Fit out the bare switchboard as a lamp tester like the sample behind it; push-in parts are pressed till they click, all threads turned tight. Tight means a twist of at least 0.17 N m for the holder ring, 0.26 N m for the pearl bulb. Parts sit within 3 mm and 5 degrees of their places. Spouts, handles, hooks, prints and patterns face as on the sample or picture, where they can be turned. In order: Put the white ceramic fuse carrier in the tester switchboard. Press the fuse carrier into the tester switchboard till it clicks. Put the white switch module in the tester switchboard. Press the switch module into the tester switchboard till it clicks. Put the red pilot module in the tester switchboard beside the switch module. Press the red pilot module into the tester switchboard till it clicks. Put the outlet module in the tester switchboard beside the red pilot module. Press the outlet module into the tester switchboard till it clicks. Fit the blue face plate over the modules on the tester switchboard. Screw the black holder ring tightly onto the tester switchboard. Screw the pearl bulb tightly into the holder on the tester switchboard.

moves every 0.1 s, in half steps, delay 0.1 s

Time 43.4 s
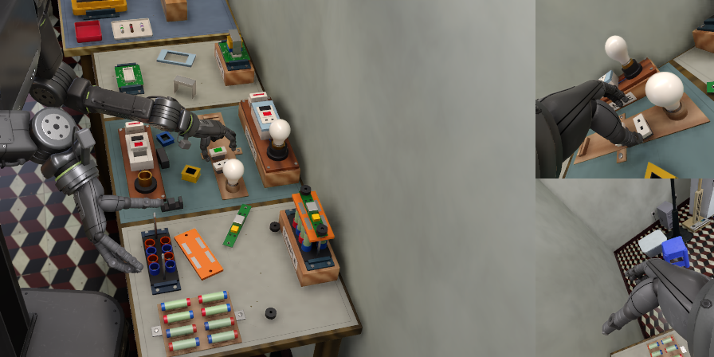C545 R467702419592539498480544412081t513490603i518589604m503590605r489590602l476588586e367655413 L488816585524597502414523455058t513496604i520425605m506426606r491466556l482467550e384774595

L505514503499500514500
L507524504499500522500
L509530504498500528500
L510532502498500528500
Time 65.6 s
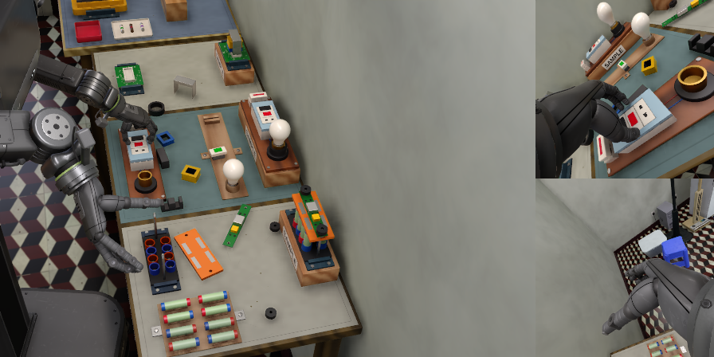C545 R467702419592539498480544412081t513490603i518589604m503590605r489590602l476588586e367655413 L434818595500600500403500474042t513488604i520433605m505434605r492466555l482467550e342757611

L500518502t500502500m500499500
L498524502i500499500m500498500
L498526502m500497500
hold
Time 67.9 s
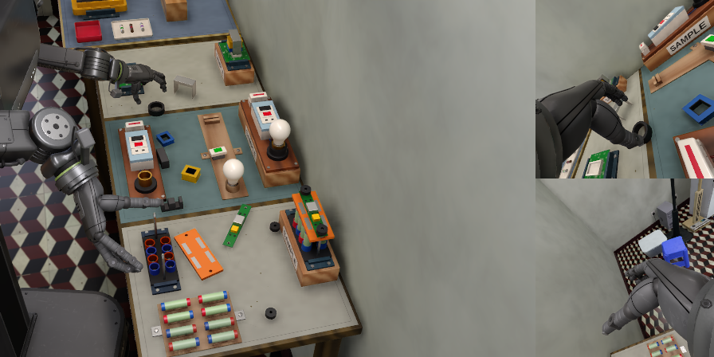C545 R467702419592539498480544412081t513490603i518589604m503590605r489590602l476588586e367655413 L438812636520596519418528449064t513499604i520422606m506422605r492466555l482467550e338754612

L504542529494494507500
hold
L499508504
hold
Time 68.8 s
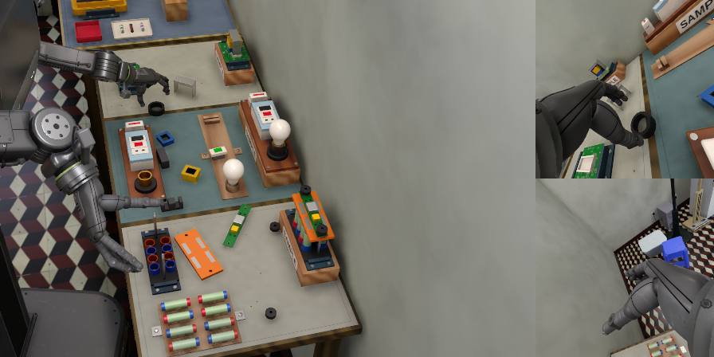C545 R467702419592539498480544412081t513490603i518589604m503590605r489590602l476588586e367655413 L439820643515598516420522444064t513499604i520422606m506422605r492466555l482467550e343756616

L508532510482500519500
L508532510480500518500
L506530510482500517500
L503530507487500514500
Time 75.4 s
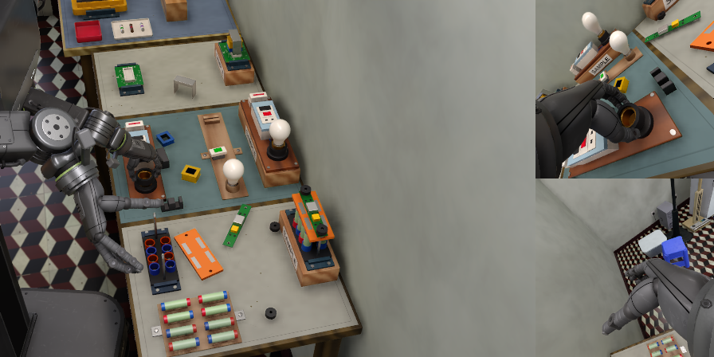C545 R467702419592539498480544412081t513490603i518589604m503590605r489590602l476588586e367655413 L442822567500600500409500459040t512489604i520435605m505436605r492465547l482464543e353769592

hold
hold
hold
L500504502500524500500
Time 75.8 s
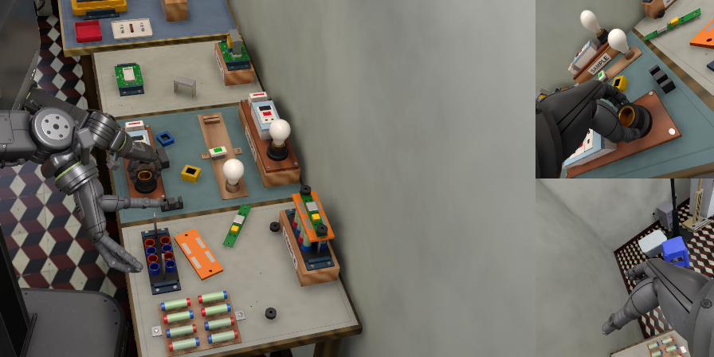C545 R467702419592539498480544412081t513490603i518589604m503590605r489590602l476588586e367655413 L442823567500600500409500459040t512488604i520435605m505436605r492465547l482464543e354770594

L500504502500554500500
L500504500500588500500
L500504500500612500500e568452666
L500504498498628500500
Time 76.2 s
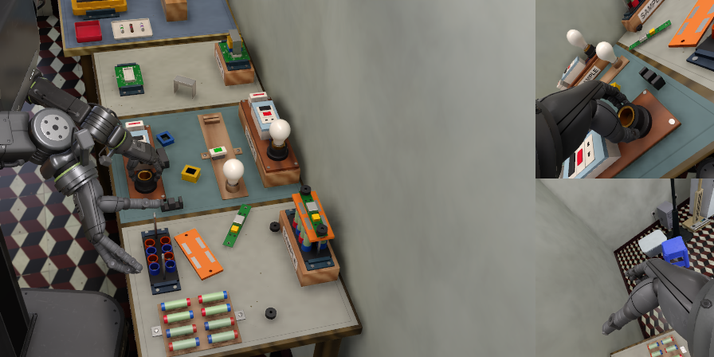C545 R466702419592539498480544412081t513490603i518589604m503590605r489590602l476588586e367655413 L442823567500600501401500489040t511489604i520436605m504436605r492465547l482464543e356768603

L500504498498634500500
L498504500498636502500
L498504500500636502500
L497504503500634502500t507474495i499508499m501509498r499499499
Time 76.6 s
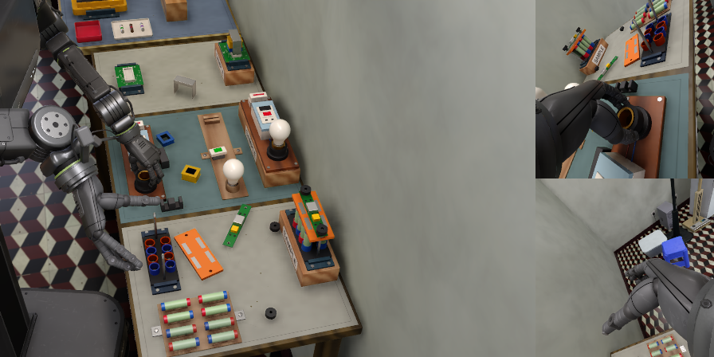C545 R466702420592539498480543412081t513490603i518589604m503590605r489590602l476588586e367655413 L442823566501600501420500560040t509491604i520438605m504437605r492465547l482464543e374757631

L499502506500632502500
L500502508498632500500
L501502506498632500500
L499502504498634500500
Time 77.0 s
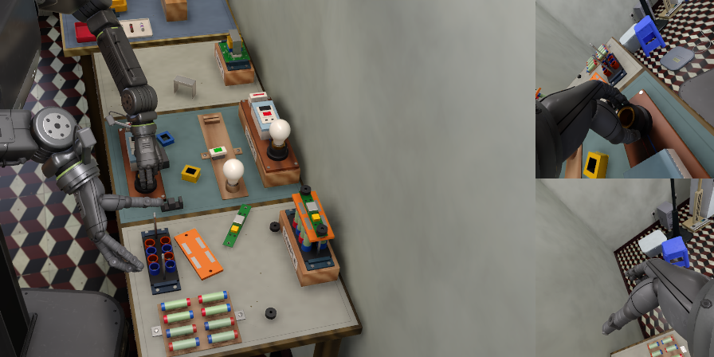C545 R467702419592539498480544412081t513490603i518589604m503590605r489590602l476588586e367655413 L442824566500600501482499598040t513490604i520437605m505437605r491464547l481464542e401742641

L498502502498636502500
L498502502497638503500t500475495i499511498m500510498
L498504502497638503500
L498504502498638502500e584510422
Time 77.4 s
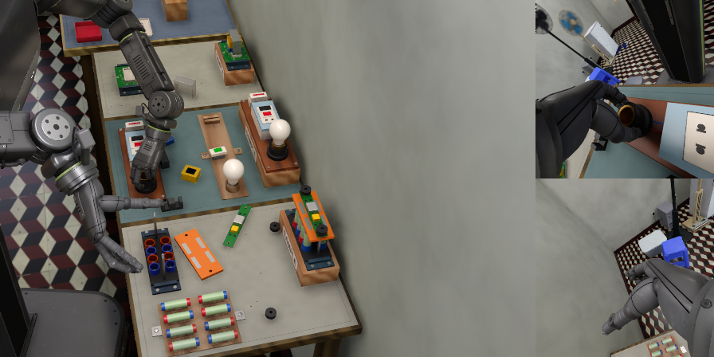C545 R467702419592539498480544412081t513490603i518589604m503590605r489590602l476588586e367655413 L441823566501600500554499584040t514489604i520435605m505436605r491464547l481464542e415741635

L498504500500638502500e600486417
L498502500500638502500e616462407
L500502500502634500500e618444401
L502502502502620500500t498476495e606438400
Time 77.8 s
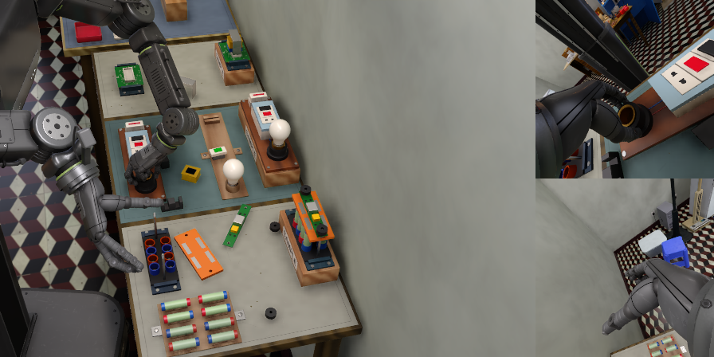C545 R467702419592539498480544412081t513490603i518589604m503590605r489590602l476588586e367655413 L441824566500600499597500524040t515489604i520436605m505436605r491464547l481464542e430740623

L501502504502600500500e584444408
L501502504502566500500
hold
hold
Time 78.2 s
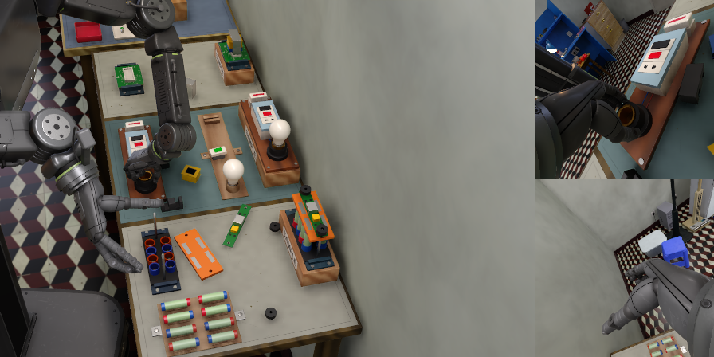C545 R467702419592539498480544412081t513490603i518589604m503590605r489590602l476588586e367655413 L441824567500600500596500473040t513488604i520435605m505435605r491464547l481464542e444731609

hold
Li498513498m500512497
L500502500500502500500
L500502500500500500500t500488498i499506499m500507498
L500502500500498500500t501500500i501500500m500501500
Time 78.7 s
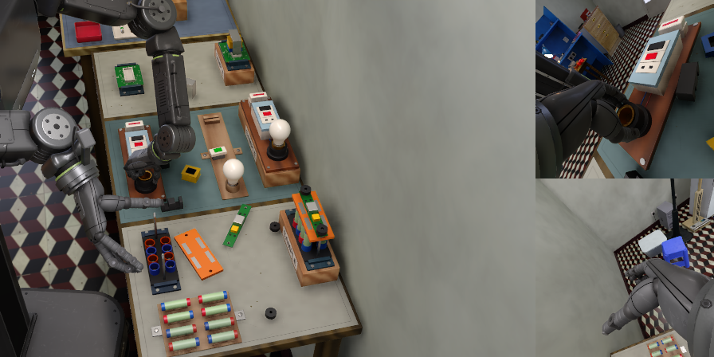C545 R467702419592539498480544412081t513490603i518589604m503590605r489590602l476588586e367654413 L441824567500600500595500470040t512488604i520435605m505435605r491464547l481464542e446730607

L500500500t500501500i500499500m500499500
Lt500502500i500499500m500499500
L498500500498498500500t500502500i500498500m500499500
Lt500503500i500498500m500498500
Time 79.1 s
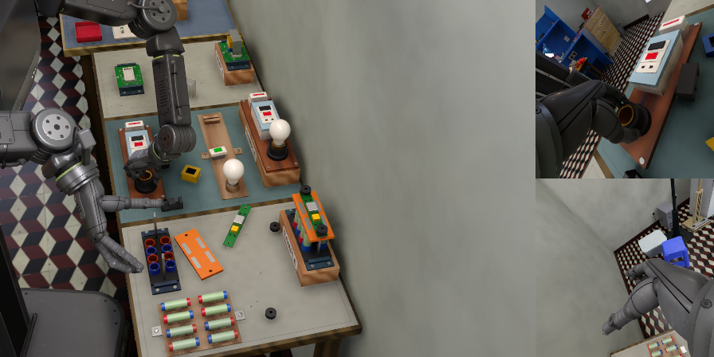C545 R467702419592539498480544412081t513490603i518589604m503590605r489590602l476588586e367655413 L442824567500600500596500471044t512490604i520432605m505432606r491464547l481464542e445730607

Lt500507500i500492500m500492500r500501503l500500502
L498498502500498500500t500508500i499491500m500490500l501502504
L498498502500484500500i500493500m500493500r500502506l501502505e501496506
L498498502500458500500r500500504l500501503
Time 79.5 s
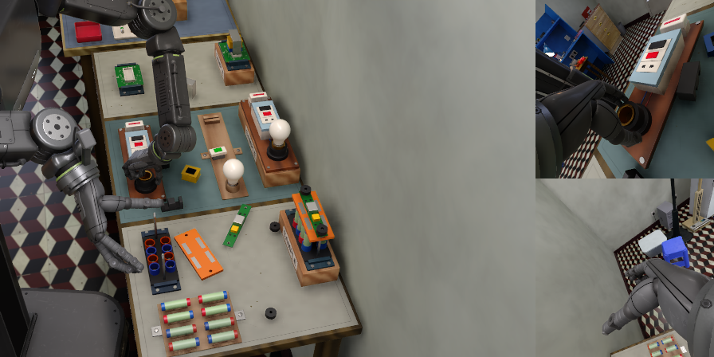C545 R467702419592539498480544412081t513490603i518589604m503590605r489590602l476588586e367654413 L441824566500600500596500472059t512496604i520424606m506424606r491465549l482465545e445730608

L498498502500426500500r500500503l500502503
L498498502500396500500r500500502
L498500502500376500500l501501502e452500582
L500500502500364500500
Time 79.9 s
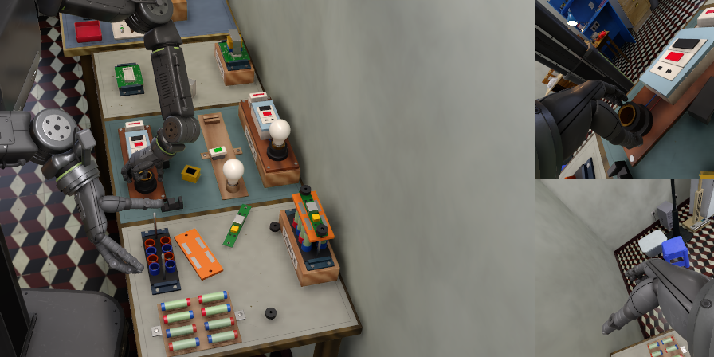C545 R467702419592539498480544412081t513490603i518589604m503590605r489590602l476588586e366655413 L441823566500600500599500514063t512499604i520423606m506423606r491465553l482468549e442730614

L500500502500360500500r500500501
L500498502500360500500l500500501e432490586
L500498502500360500500
L500498500498362498500r500501501e450476561
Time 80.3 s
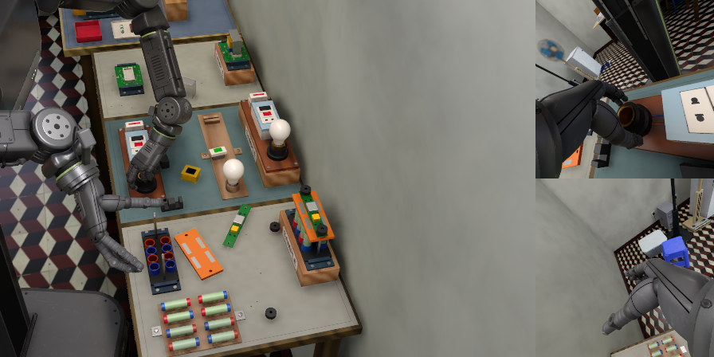C545 R467702419592539498480544412081t513490603i518589604m503590605r489590602l476588586e366655413 L441824566500600501561499579063t512499604i520423606m506423606r491466555l482468550e433730628

L500500502498372498500
L498496498496394499500e468486534
L495494493494416501500
L493494492494428501500
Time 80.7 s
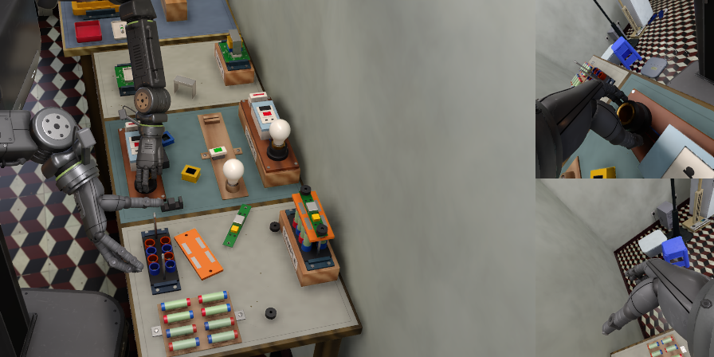C545 R467702419592539498480544412081t513490603i518589604m503590605r489590602l476588586e367655413 L442824567500600502497498600063t512499604i520423606m506423606r491466555l482468550e426726636

L497498497496426499500
L500500502500412498500
L503500507500398498500
L504500509502380498500
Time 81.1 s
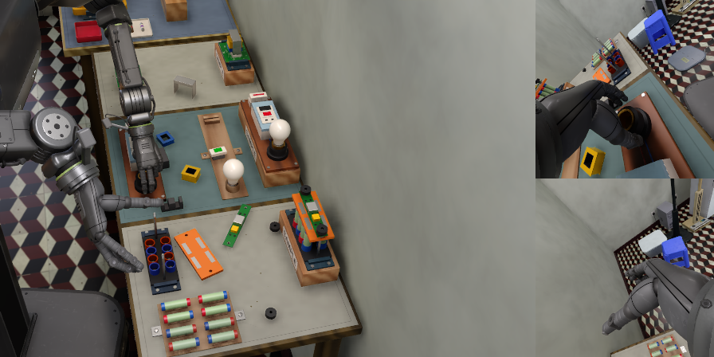C545 R467702419592539498480544412081t513490603i518589604m503590605r489590602l476588586e367655413 L441824565498600500456500590063t512499604i520423606m506423606r491466555l482468550e410735641

L506500511503368497500
L504498511503360497500
L502498511503356497500
L500498508501354496500e401596392
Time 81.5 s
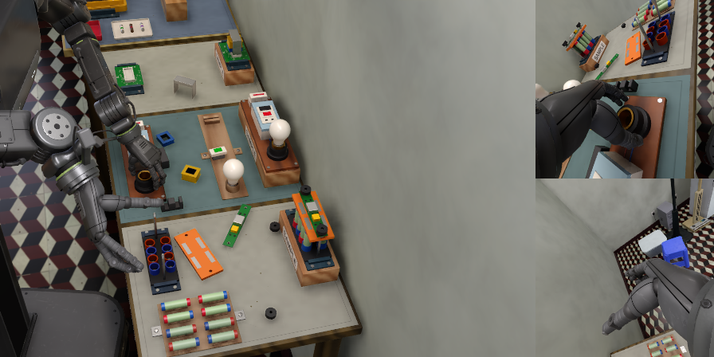C545 R467702419592539498480544412081t513490603i518589604m503590605r489590602l476588586e367655413 L442824566499600500408499540063t512499604i520423606m506423606r491466555l482468550e388750638

L499498506501354496500e410596366
L497498503502358498500i499501500e403592325
L498498500502364498500e385584266
L494500501502376502500e389558230
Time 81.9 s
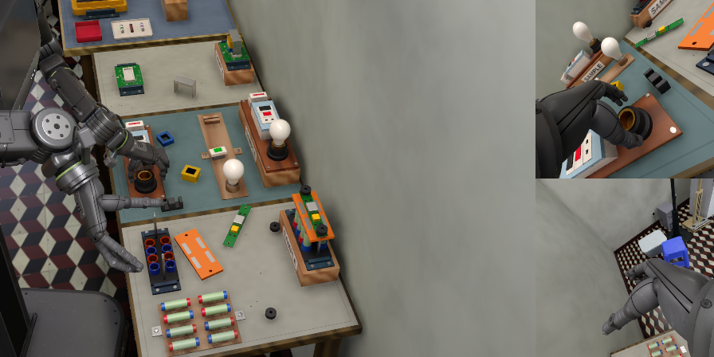C545 R467702419592539498480544412081t513490603i518589604m503590605r489590602l476588586e367655413 L443823566501600499407500463063t512499604i520423606m506423606r491466555l482468550e372765618

L487504503502390502500e415526232
L483506504503420505500e453500293
L485506503503452505500e480492375
hold
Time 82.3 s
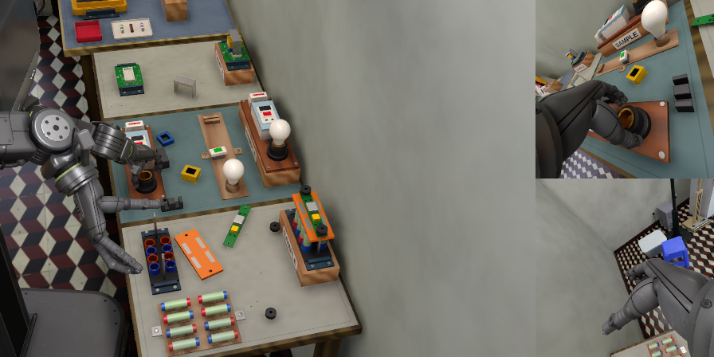C545 R467702418592539498480544412081t513490603i518589604m503590605r489590602l476588586e367655413 L442823567501600500442500418062t512499604i519424606m506423606r491466555l482468550e358772579

hold
hold
hold
Lt501495501i500502500m500503500
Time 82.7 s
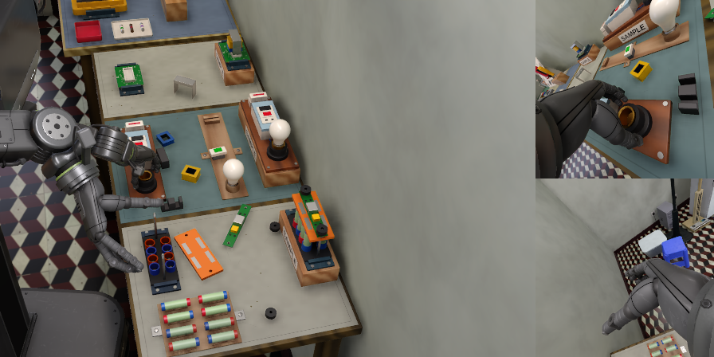C545 R467702419592539498480544412081t513490603i518589604m503590605r489590602l476588586e367654413 L442823567500600500447500415062t512499604i519424606m506423606r491466555l482468550e357771572

Lt501493501i500504500m500505500
Lt500494500
Li500504500m500505500
Lt500498500i500504500m500505500
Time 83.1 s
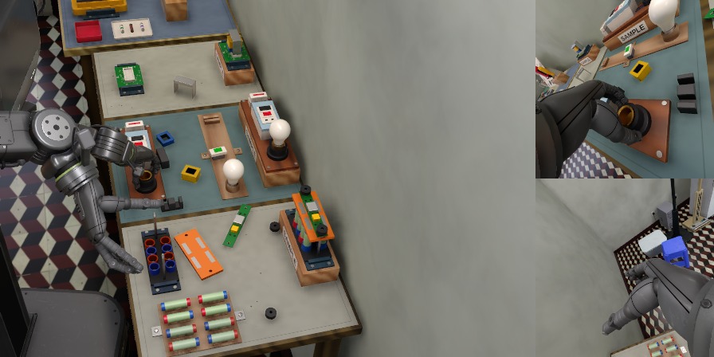C545 R467702419592539498480544412081t513490603i518589604m503590605r489590602l476588586e367655413 L442823567500600500447500415052t513493605i519427606m505428606r491466555l482468550e357771572

Lt500496500i500504500m500505500
Lt500496500i501504500m500505500
Lt500496500i501504500m500506500
Lt500501500i500505500m500506500
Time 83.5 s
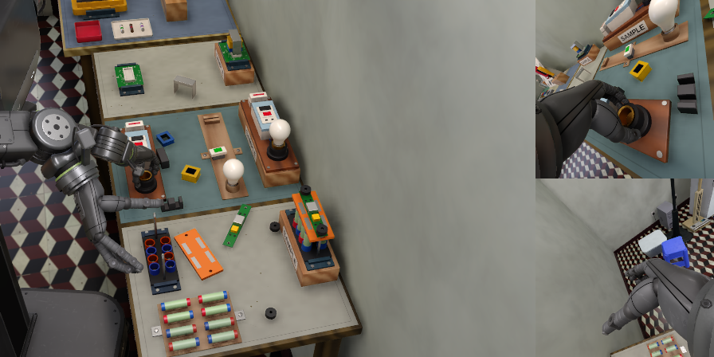C545 R467702419592539498480544412081t513490603i518589604m503590605r489590602l476588586e367655413 L442823567500600500447500415045t513490605i520432606m505433606r491466555l482468550e357771572

Li500505500m500501500
Li500505500m500500499
Lt500493499i500502499m500504498
Lt501484498i499507499m500509498r500500498l501499498
Lt502476496i498511498m499513497
L500500502500506500500i499512498r500500497
L500500502500530500500t501477495i499513497m499514496l501500498e492502545
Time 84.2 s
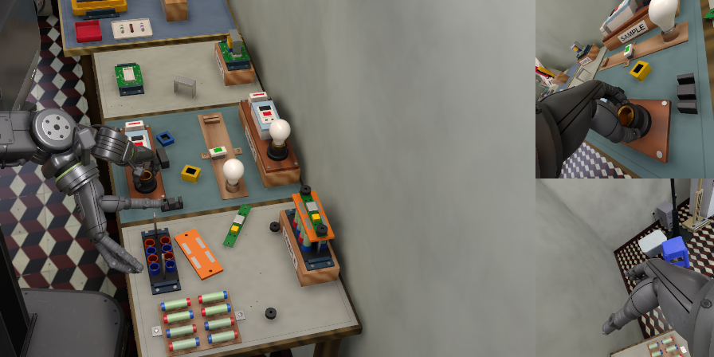C545 R467702419592539498480544412081t513490603i518589604m503590605r489590602l476588586e367655413 L442823567500600500447500415040t513488604i520436605m505435605r491466554l482467549e357771572

L500500502500558500500t500484497i499509498m500510497r500500498
L500500502498592500500r500500498l500500498e484492632
L500500502498618500500i499508499r500500498l500500498
L498500500498634500500t501481497i499509499m500510498r500500498e517468694
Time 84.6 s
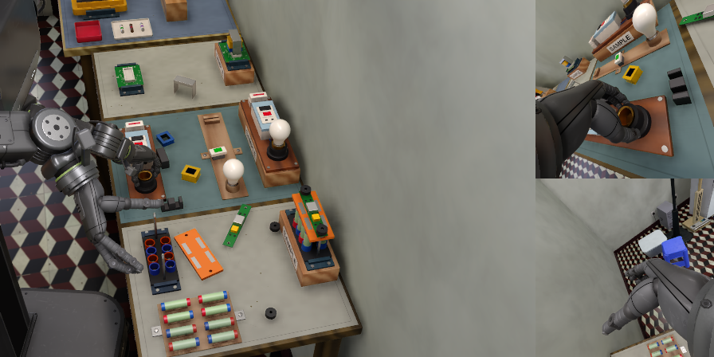C545 R467702419592539498480544412081t513490603i518589604m503590605r489590602l476588586e367655413 L442824567500600500427500432040t512489604i520437605m505436605r492466552l483467547e356771582

L498500500500640500500t501478496i499510498m500511497r500500498l500500498
L498500500500642500500t502475495i499511498m500512497r500499498
L498500500498642500500r500499498l500499498e616418691
L498500500498644500500i499510498
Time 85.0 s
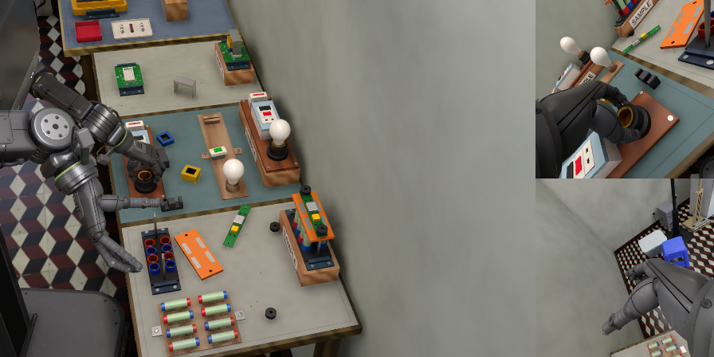C545 R467702419592539498480544412081t513490603i518589604m503590605r489590602l476588586e367655413 L442824566500600501400500501040t512489604i520437605m505436605r492466549l482467544e361766613

L498500502498642502500r500499499
L497500503498642502500
L499500506498638502500
L502500509500636502500e658416526
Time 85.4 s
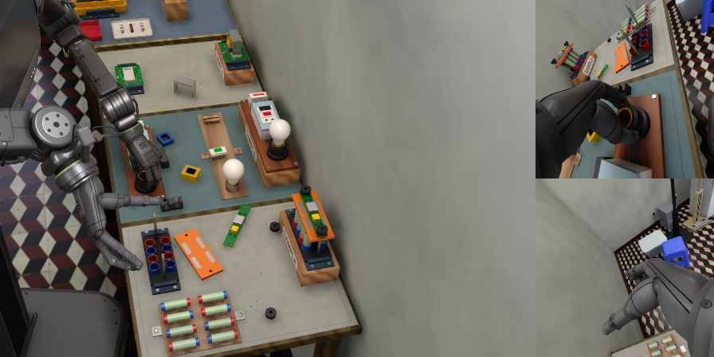C545 R467702420592539498480543412081t513490603i518589604m503590605r489590602l476588586e367655413 L441824565500600501432499574039t509491604i520439605m504437605r492465548l482466543e386750637

L504500509500632500500t506474495i499507499m501510497r500499499l500499499
L503498507498636500500
L502498502496640501500
L500498500496644501500t500476495i499511498
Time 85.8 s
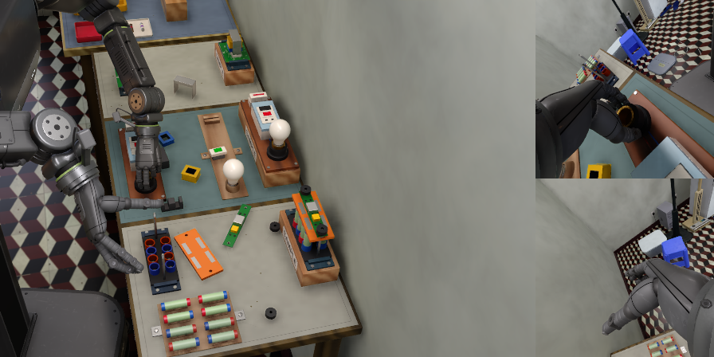C545 R467702418592539498480544412081t513490603i518589604m503590605r489590602l476588586e367654413 L441824566500600502501498600040t514489604i520437605m505436605r492464547l482465543e408740639

L500500500498644502500e589514431
L500500500498644502500
L500500500500644502500t499476495e604490416
L500498498500644502500e615466406
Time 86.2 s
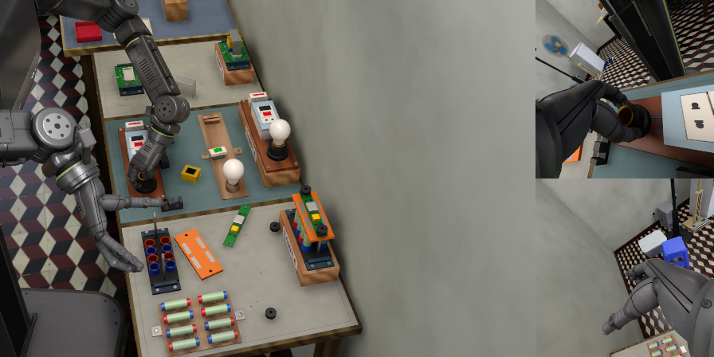C545 R467702419592539498480543412081t513490603i518589604m503590605r489590602l476588586e367655413 L441824567501600500572499569040t514489604i520437605m506436605r492464547l482465542e421742630

L502498498502640500500e621444397
L502498500502626500500e608438397
L502498500502604500500t497475495e588442405
L502498500502570500500
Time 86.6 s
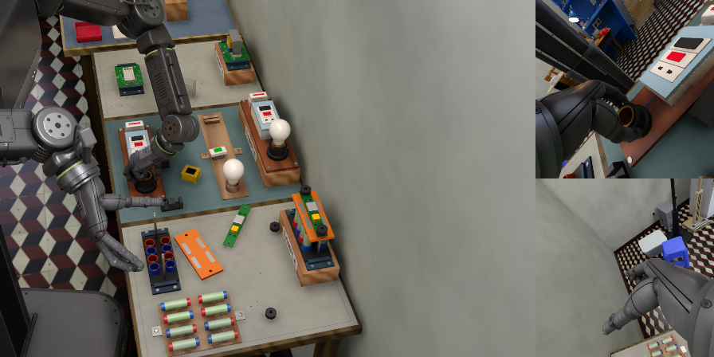C545 R467702419592539498480543412081t513490603i518589604m503590605r489590602l476588586e367654413 L441824567500600499600500500040t516489604i521437605m506437605r492464547l482465542e438735616

hold
hold
hold
hold
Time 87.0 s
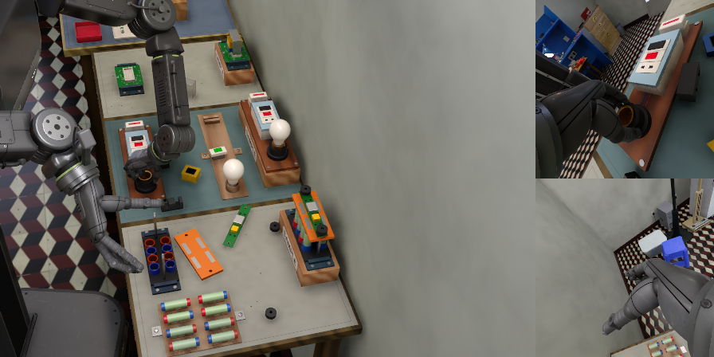C545 R467702419592539498480544412081t513490603i518589604m503590605r489590602l476588586e367654413 L441824567500600500596500470040t514489604i521437605m506436605r492464547l482465542e445730608

hold
L500500498500498498500t499488499i499505499m500506499
Lt501500500i500501500m500501500
L500500498500496500500t500501500i500499500m500499500
